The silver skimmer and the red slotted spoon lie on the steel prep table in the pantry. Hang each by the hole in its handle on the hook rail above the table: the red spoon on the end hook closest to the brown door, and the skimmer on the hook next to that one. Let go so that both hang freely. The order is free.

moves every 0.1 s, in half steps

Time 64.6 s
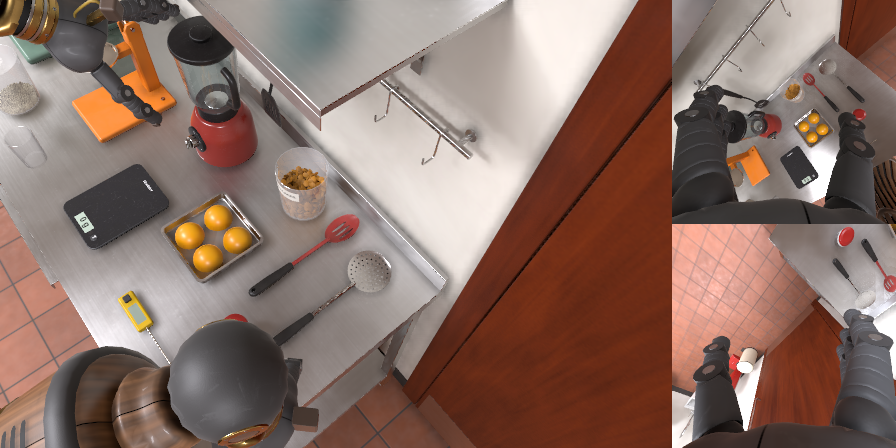C560 R488645272500600500510500600126t500425645i523574647m500574647r477574647e412615246 L444630390560573533497543410126t500576645i523426647m500426647r477426647e337605414

hold
Li500498499r500498499
Li500490495r500490495
Li500486493r500486493
Li500480489r500480489
Li500484491r500484491
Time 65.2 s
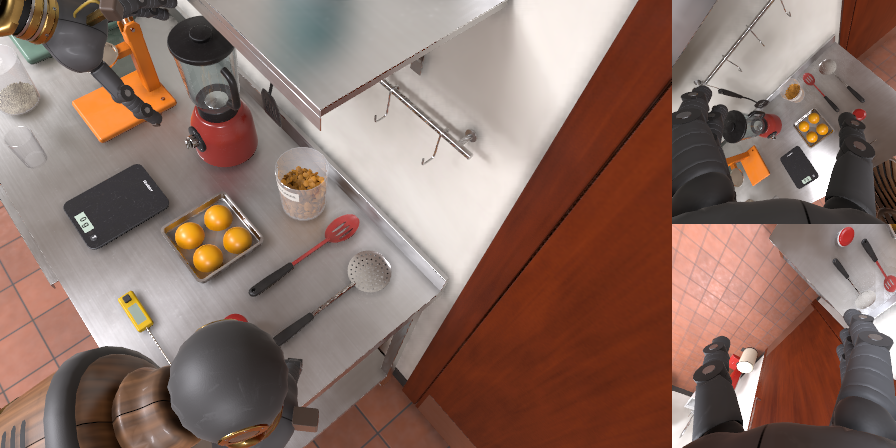C560 R488645272500600500510500600126t500425645i523574647m500574647r477574647e412615246 L444630390560573533497543410126t500576645i523413640m500426647r477413640e337605414

Li500487491r500487491
Li500491492r500491492
hold
Lt500499500m500501500
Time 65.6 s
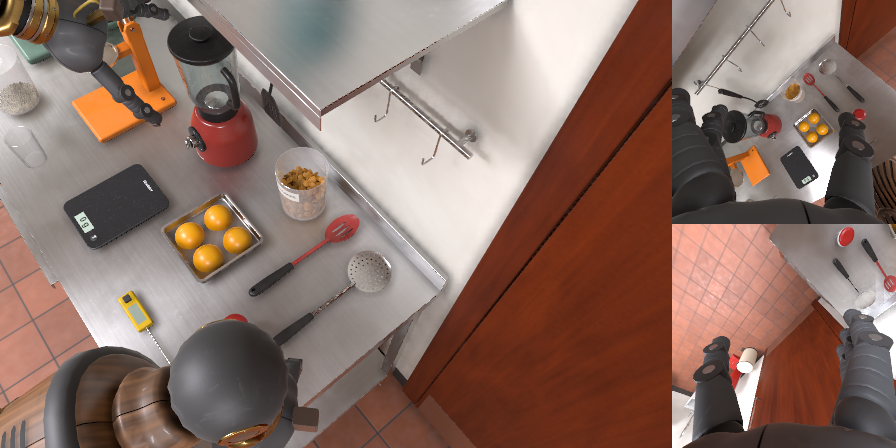C560 R488645272500600500510500600126t500425645i523574647m500574647r477574647e412615246 L444630390560573533497543410126t500576645i523399631m500426647r477399631e337605414

L497492493t500491500m500509500
L498482483t500488500m500512500
L496482481t500489500m500511500
R497498495 Lt500491499m500511499
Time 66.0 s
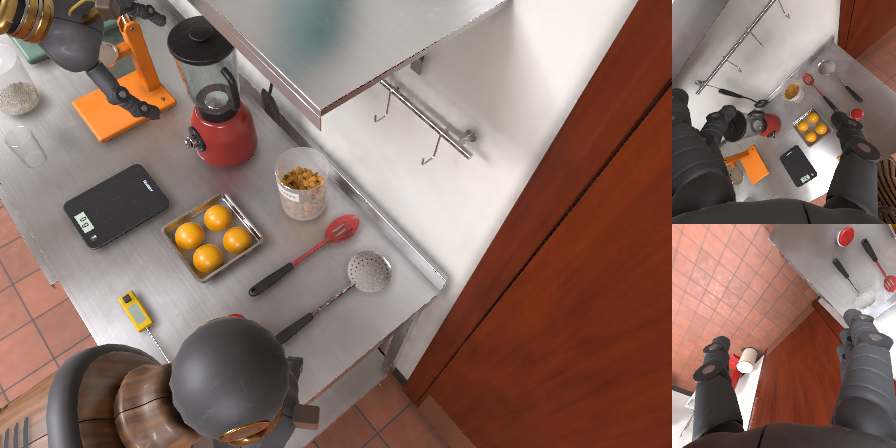C560 R488645272500600500510500600126t500425645i523574647m500574647r477574647e412616246 L443628388559573533497543410113t500567646i523400630m500436647r477398629e334597408

R499498498 Lt500492500m500511500
Lt500493500m500511500
Lt500494500i500499500m500512500
Lt500493499m500512496
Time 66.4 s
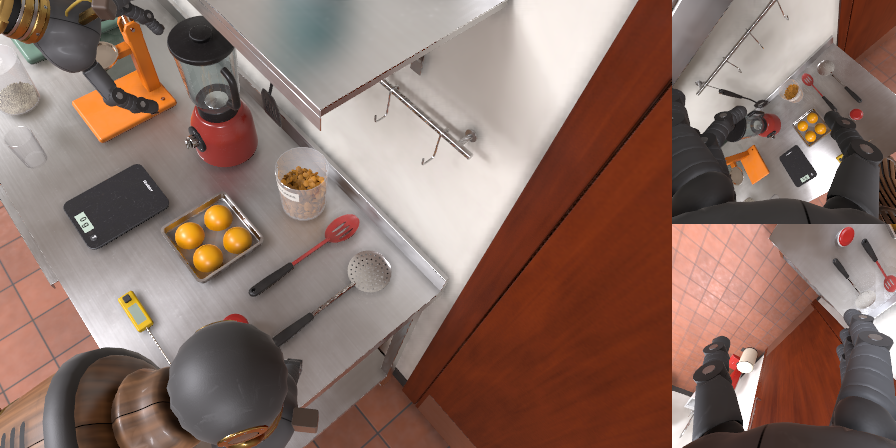C560 R488644272500600500510500600126t500425645i523574647m500574647r477574647e412616246 L443627387560573533497543410092t500558646i523398629m500448647r477398629e333597408

Lt500493499m500512492
L501498496t500492500m500513486
L501502494498500501500t500491499m500512487
L504508493494502501500t500491496m500511491
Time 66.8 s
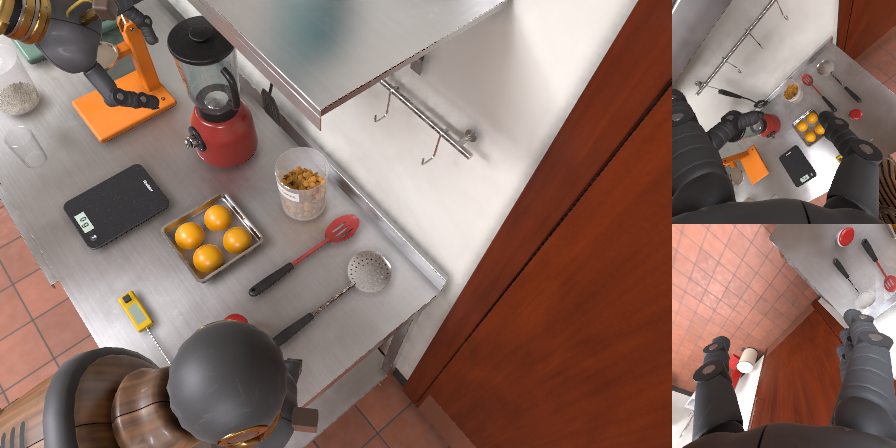C560 R488644272500600500510500600126t500425645i523574647m500574647r477574647e412616246 L443627387560573533497543410068t500551645i523397629m500465636r477398629e334596407

L507512489490502500500t500490492m500510496
L508516485487502501500t500491489m500506499
L508518481485504503500t500487487m500505500
L510520474481504502500t500489490m500504500
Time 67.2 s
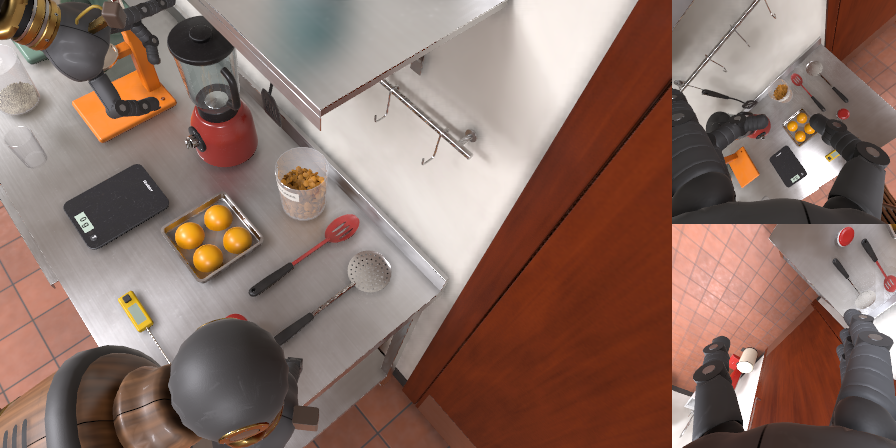C560 R488645272500600500510500600126t500425645i523574647m500574647r477574647e412616246 L445631383559577524494534406043t500536635i523397629m500476630r477398629e336598409

L514524468479504503500t500491494
L514528464474504504500t500494498
L515528462470504503500t500495500
L516528458468504505500t500496501
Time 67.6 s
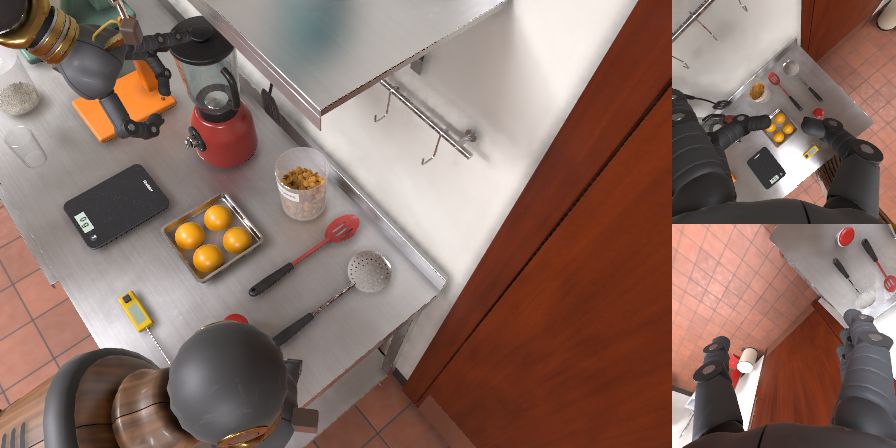C560 R488645272500600500510500600126t500425645i523574647m500574647r477574647e412616246 L448637375558581507491515402031t500527628i523397629m500479630r477398629e339600411

L516530457466502504500t500495499i500501501m500504498r500501501
L515528452462502506500t500497500i500501500m500500501r500500501
L517526446457502507500t500498499m500504499
L518522447455498506500t500496499i500503503m500507498r500503503
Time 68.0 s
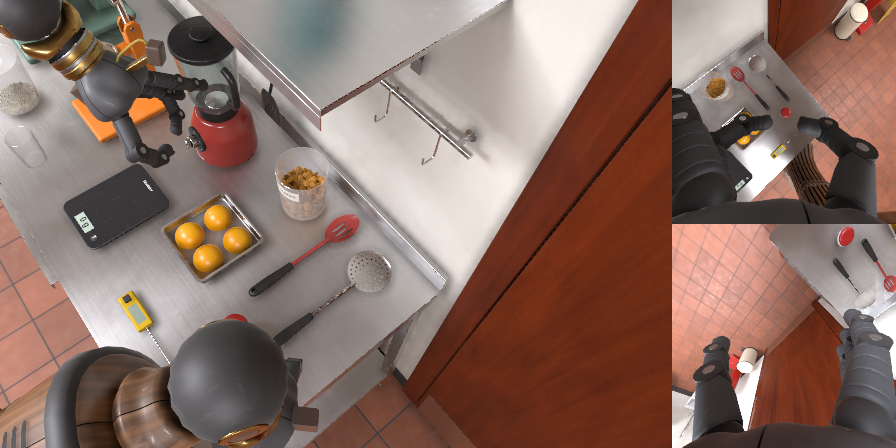C560 R488644272500600500510500600126t500425645i523574647m500574647r477574647e412616246 L452644364554582482490486402025t500523628i523400631m500480630r477397629e345604413

L518520447453496508500t500499500i500496496m500499500r500501500
L520516447451494509500t500500501i500496496
L522512450447492508500r500498498
L525508454444490510500m500497501
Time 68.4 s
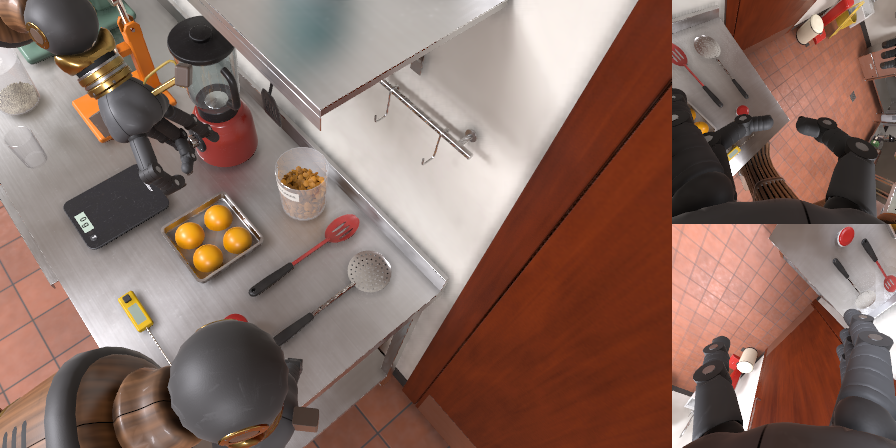C560 R488645272500600500510500600126t500425645i523574647m500574647r477574647e412616246 L457647352550574455496450414024t500522629i523398629m500480630r477398629e351610416

L530504460442486511500r500499500
L532502466442482513500
L536500476439478517500
L542498485438476519500
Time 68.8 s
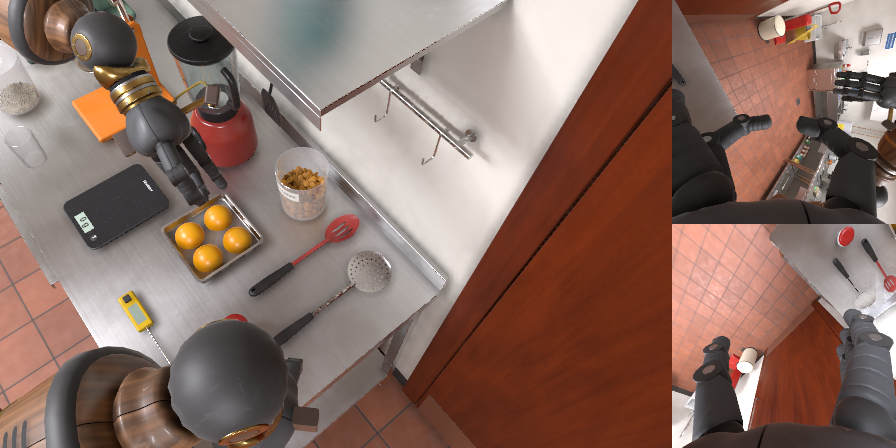C560 R488645272500600500510500600126t500425645i523574647m500574647r477574647e412616246 L463648344551556435511421440026t500523629i523397629m500479630r477397629e356619419

L548500497438472521500
L553502510435466522500
L556506525433462523500
L560510541432458527500
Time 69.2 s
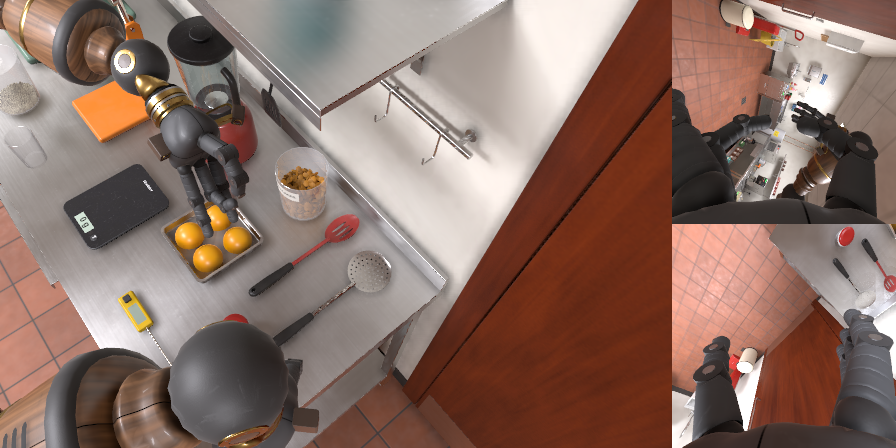C560 R488645272500600500510500600126t500425645i523574647m500574647r477574647e412616246 L474647345560530426534407489026t500523629i523397629m500479630r477397629e360630422

L563512556429454531500
L562514568424450534500
L560514579420448537500
L555512589415446538500
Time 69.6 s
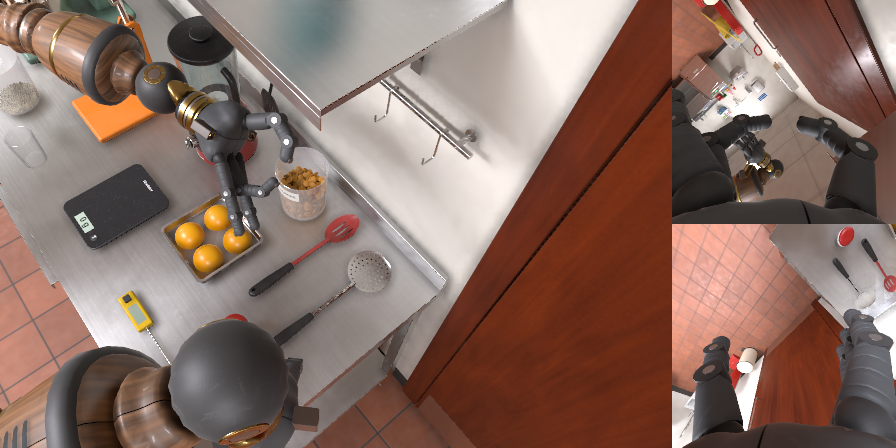C560 R488645272500600500510500600126t500425645i523574647m500574647r477574647e412616246 L489650359580509441547430554026t500523629i523397629m500479630r477397629e362641424

Re496492499 L546510593411446537500
L535506588408450532500
L524498582409454528500
L516492572412458525500
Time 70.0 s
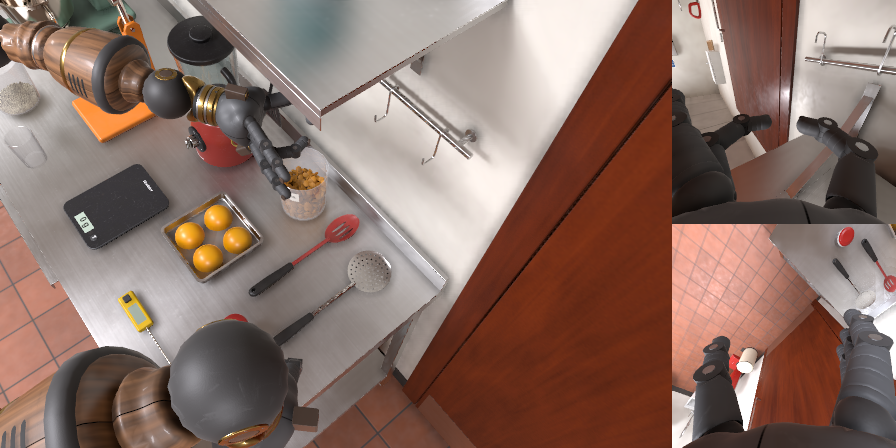C560 R488645272500600500510500600126t500425645i523574647m500574647r477574647e412616246 L499652382597504476523505597026t500523629i523397629m500479630r477398629e361651424

L509490560415462521500
L503490550416464517500
L498490543417466514500
L495490538417468512500
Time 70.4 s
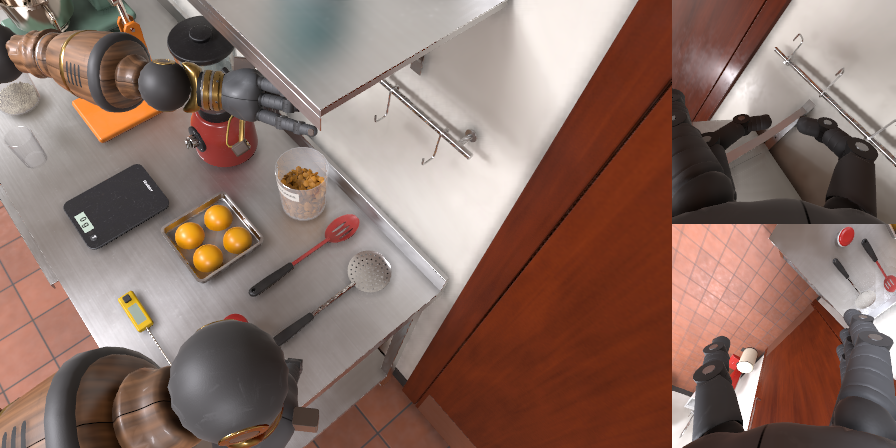C560 R488645272500600500510500600126t500425645i523574647m500574647r477574647e412616246 L500650394599510500493566575026t500523629i523397629m500479630r477398629e363658423

L493494531417470512500
L489496522417472512500
L487500513420472510500
L484502507422472511500
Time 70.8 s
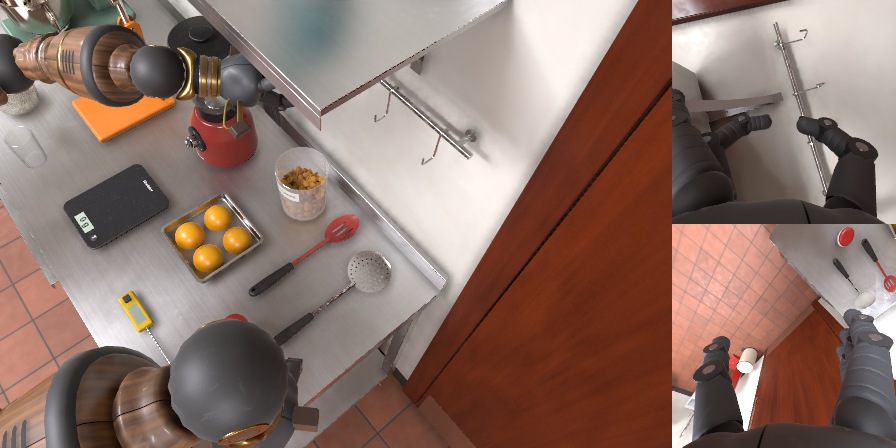C560 R488645272500600500510500600126t500425645i523574647m500574647r477574647e412616246 L499650400597521510477594526026t500523629i523397629m500479630r477398629e366663422

L484506500423472513500
L482508496425472513500
L483512492427474512500
L484514490429472512500
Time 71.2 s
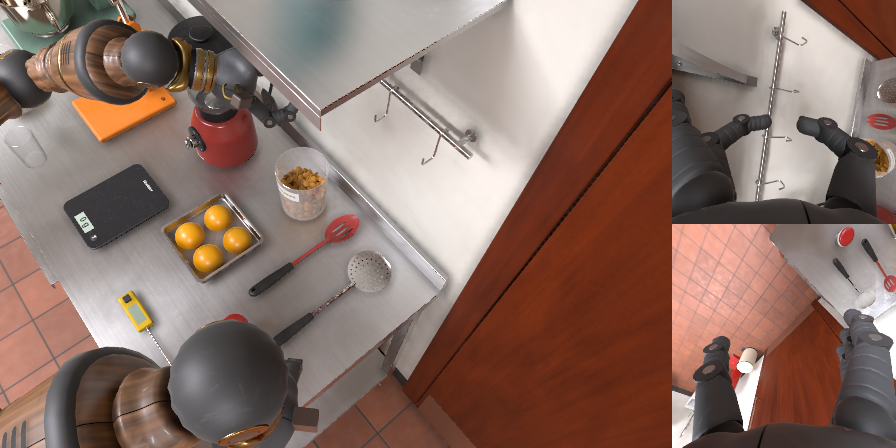C560 R488645272500600500510500600126t500425645i523574647m500574647r477574647e412616246 L495652399591539512469585458026t500523629i523397629m500479630r477398629e370668420

L486518489433472515500
L491522488435472514500
L496528489437468514500
L504536493439466515500
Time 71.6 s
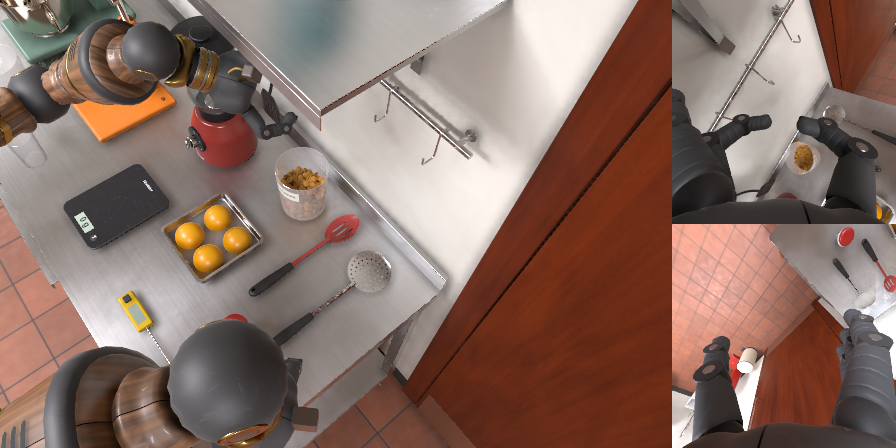C560 R488644272500600500510500600126t500425645i523574647m500574647r477574647e412616246 L492658397583554508477549416026t500523629i523397629m500479630r477398629e378675415

L513548495442464513500
L523560497448464513500
L531570501456464514500
L533576501464466512500
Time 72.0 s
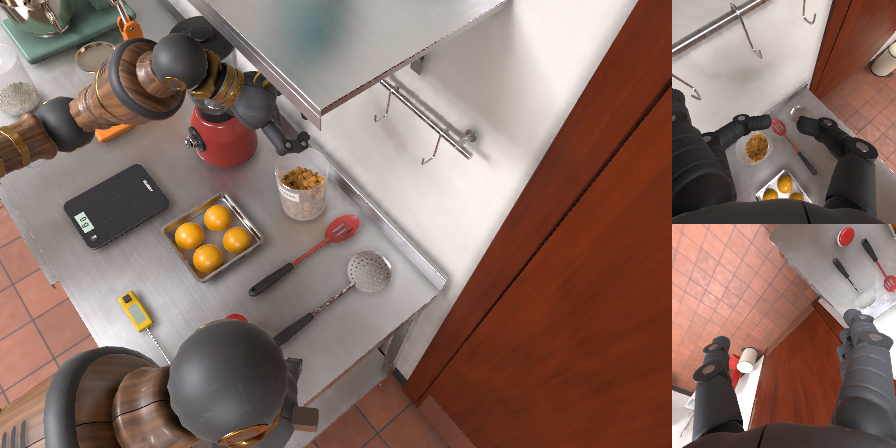C560 R488644272500600500510500600126t500425645i523574647m500574647r477574647e412616246 L496669396576564505496513401026t500523629i523397629m500479630r477398629e387685406

L531580497469468511500
L530582495473470512500
L527584490476470513500
L522586485478472513500
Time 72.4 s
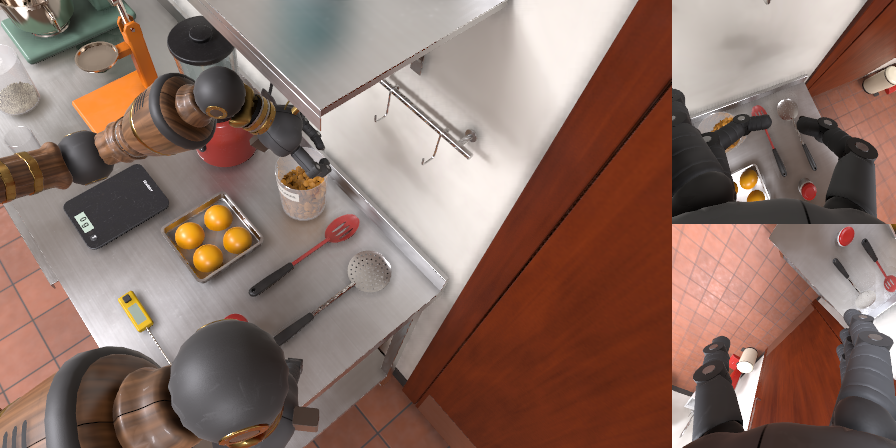C560 R488645272500600500510500600126t500425645i523574647m500574647r477574647e412616246 L504690395567574507523488403026t500523629i523397629m500479630r477398629e394695395

L519584480481474512500
L516582475485476513500
L513578472485476513500
L509574469487478513500
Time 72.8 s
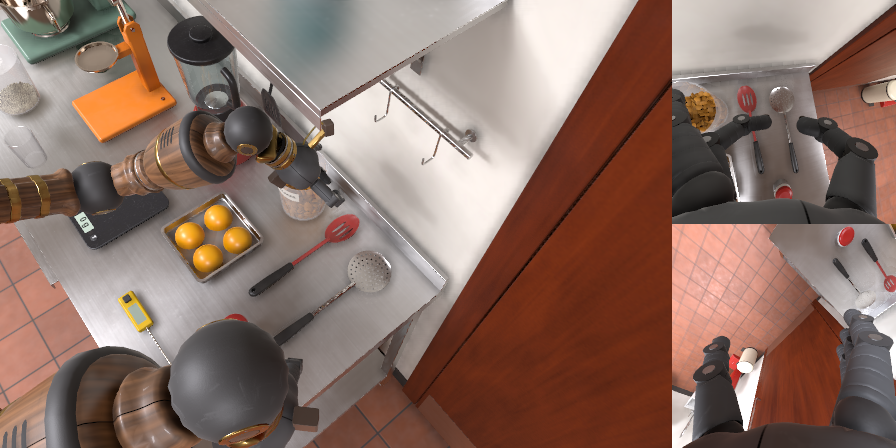C560 R488645272500600500510500600126t500425645i523574647m500574647r477574647e412616246 L507706390559580508540480411026t500523629i523397629m500479630r477398629e399703384

L506572466487480513500
L504568464489482514500
L500562463491482512500
L498558463491484510500
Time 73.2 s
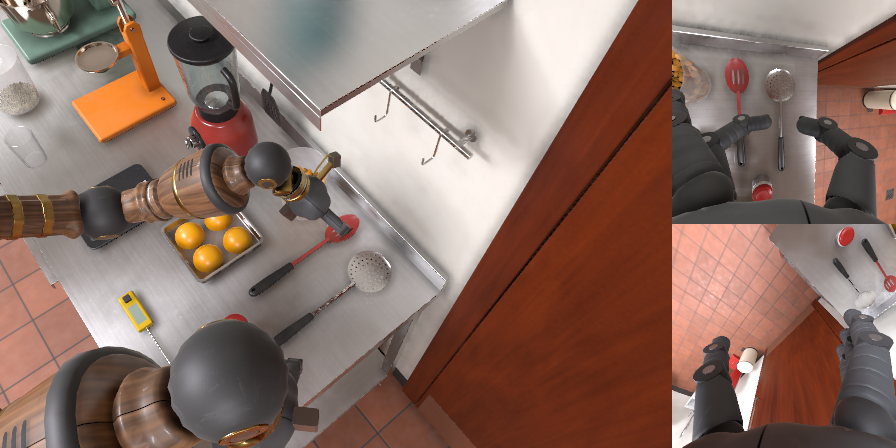C560 R488645272500600500510500600126t500425645i523574647m500574647r477574647e412616246 L508724382548587508557476421026t500523629i523397629m500479630r477398629e402707374

L498554465493486511500
L497548467493486511500
L496544466493488511500
L495540468496490509500
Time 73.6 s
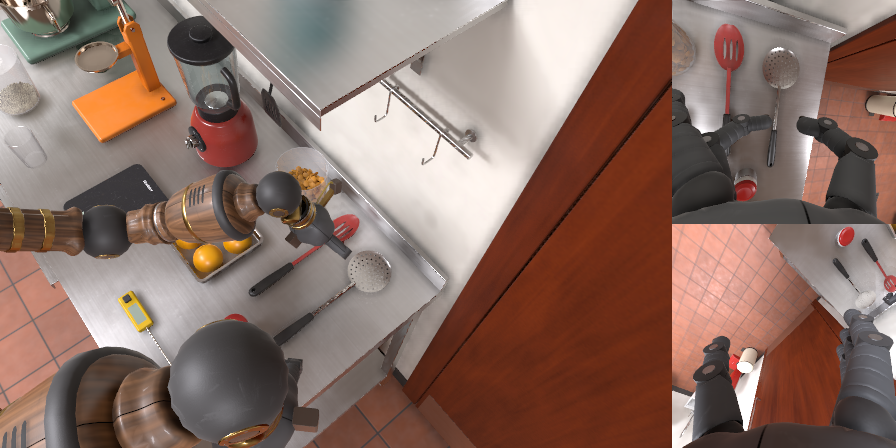C560 R488645272500600500510500600126t500425645i523574647m500574647r477574647e412616246 L508734375541591508566477428026t500523629i523397629m500479630r477398629e403710366

L497534470496492507500
L496528474497492505500
L495524476499492506500
L494520480499494506500
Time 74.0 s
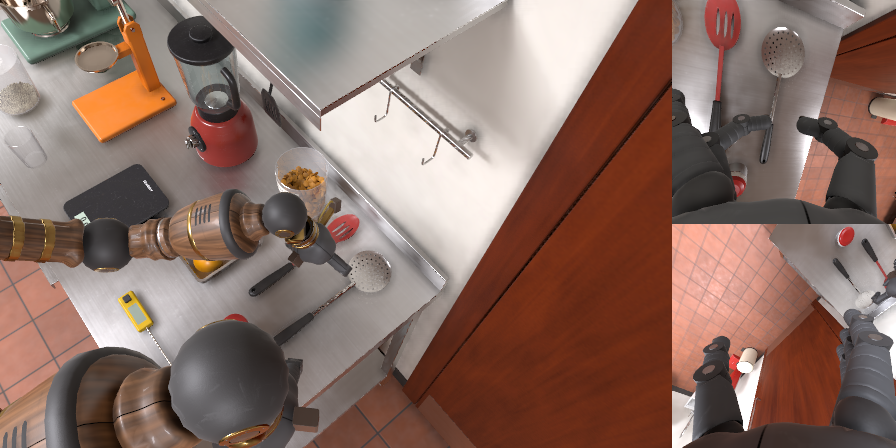C560 R488645272500600500510500600126t500425645i523574647m500574647r477574647e412616246 L507743368535593509572479434026t500523629i523397629m500479630r477398629e404712361

L496516483499496504500
L497512487499498504500
L498508491
hold
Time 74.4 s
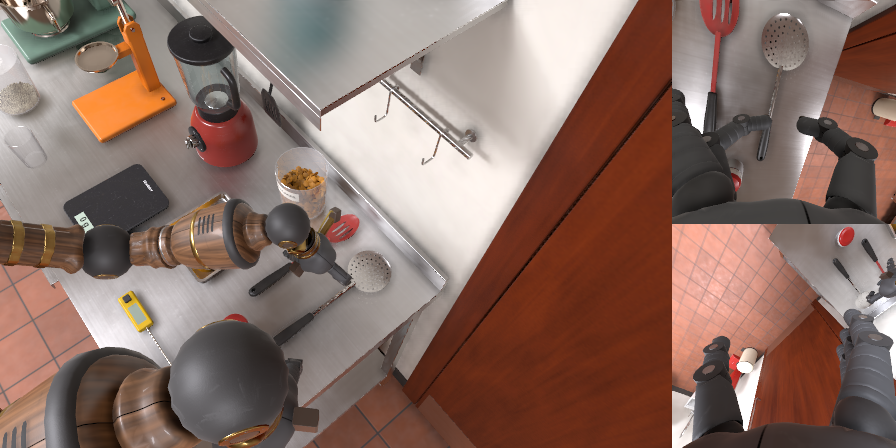C560 R488645272500600500510500600126t500425645i523574647m500574647r477574647e412616246 L506746365532594508574481436026t500523629i523397629m500479630r477398629e405712358

L498500500500498500500
hold
hold
hold
hold
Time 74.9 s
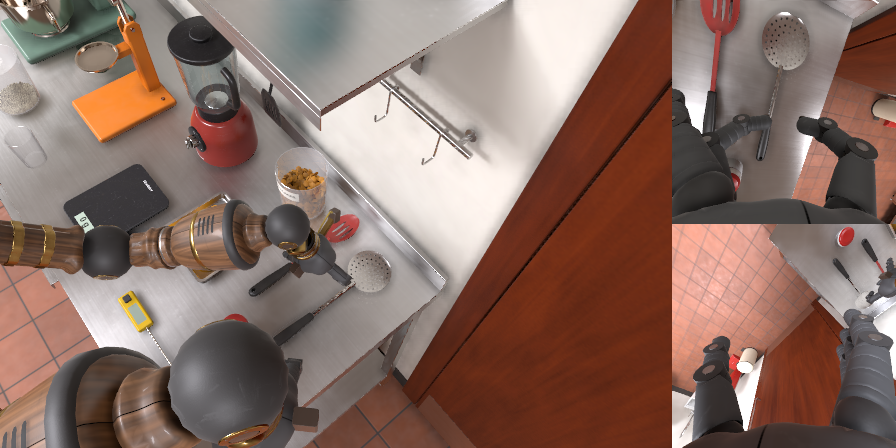C560 R488645272500600500510500600126t500425645i523574647m500574647r477574647e412616246 L506746365532594509575481436026t500523629i523397629m500479630r477398629e405713358

L499512498498504508500
L497526495498508518500
L498540491497514524500
L498550491495516530500
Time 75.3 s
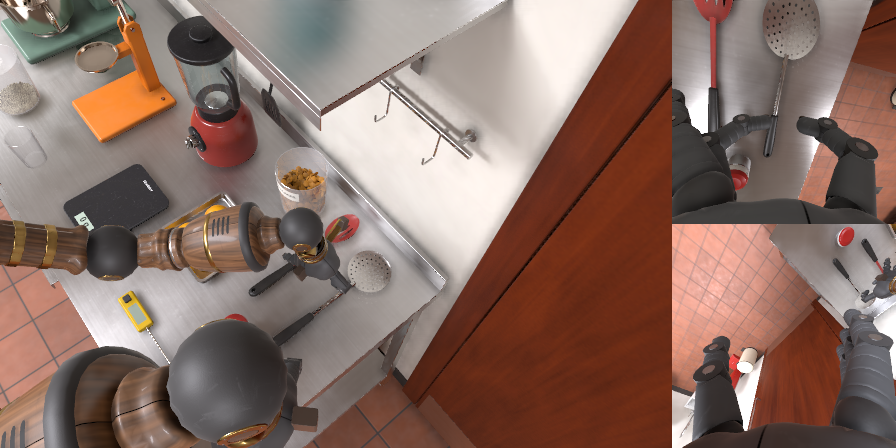C560 R488644272500600500510500600126t500425645i523574647m500574647r477574647e412616246 L505753364518598505572490431026t500523629i523397629m500479630r477398629e409709356

L494550490495518530500
L492546490497518524500
L492536492496514518500
L493522494497510512500
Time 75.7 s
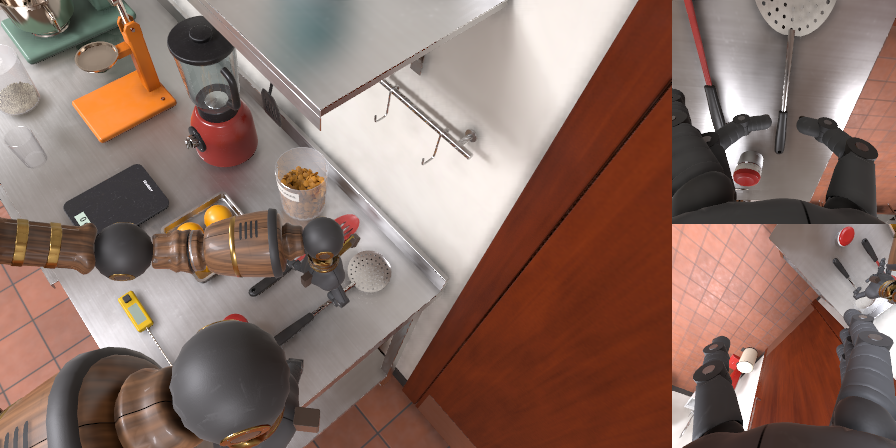C560 R488645272500600500510500600126t500425645i523574647m500574647r477574647e412616246 L504762362501600500564499423026t500523629i523397629m500479630r477398629e417700352

L495510497
hold
hold
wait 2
L500500500
